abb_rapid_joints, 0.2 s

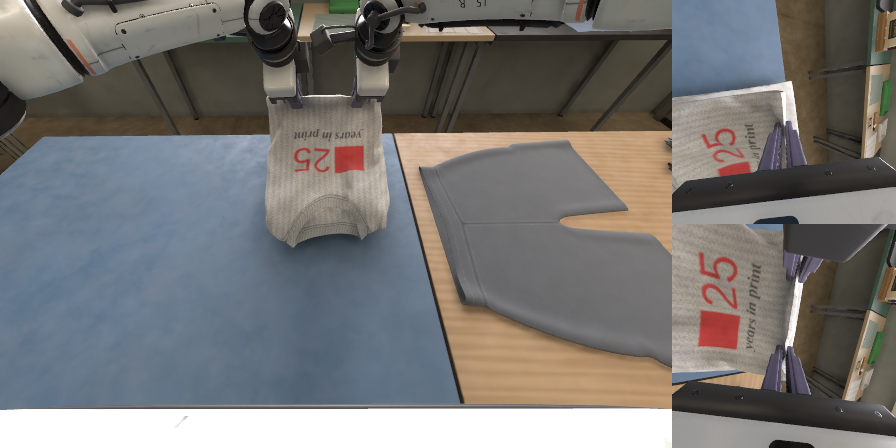R joints 112 9 -119 65 -88 52 147, 709 -47 198, 60 7 -80, 80 3 60, 7. L joints 99 18 -94 70 69 -68 -32, 704 86 199, 60 -3 -80, 80 3 60, 7. Torso joints 324. Base. Head 0 53. Camera 145 0 485, 61 0 -80, 0 -100 0
T_ROB_R: MoveAbsJ [112.3,8.6,-119.5,64.6,-87.6,52.0,146.7], vmax, fine, tool0;
T_ROB_R: g_MoveTo 7.4;
T_ROB_L: MoveAbsJ [99.1,17.6,-94.4,69.5,69.4,-68.2,-32.0], vmax, fine, tool0;
T_ROB_L: g_MoveTo 7.2;
Set_torso [323.8];
Set_base [0.0,0.0,0.0];
Set_head [-0.1,52.7];

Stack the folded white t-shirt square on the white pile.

T_ROB_R: MoveAbsJ [109.9,7.1,-119.8,60.8,-88.5,50.3,145.7], vmax, fine, tool0;
T_ROB_R: g_MoveTo 7.7;
T_ROB_L: MoveAbsJ [97.5,16.4,-94.7,66.4,68.0,-65.9,-33.0], vmax, fine, tool0;
T_ROB_L: g_MoveTo 6.9;
